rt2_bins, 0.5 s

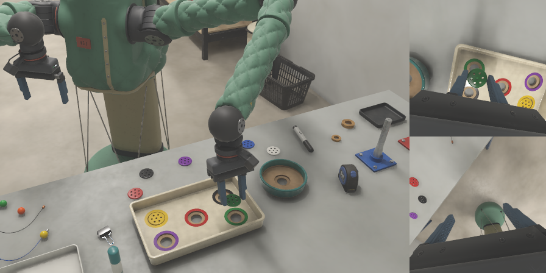R 637 73 228, 0 0 -100, 0 -100 0, 110. L 793 652 82, 21 14 -97, 57 -82 1, 44. Camera 1531 729 852, -78 -16 -61, -20 98 -1

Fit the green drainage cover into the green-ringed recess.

0 128 128 128 128 128 128 0 131 135 122 128 128 128 164
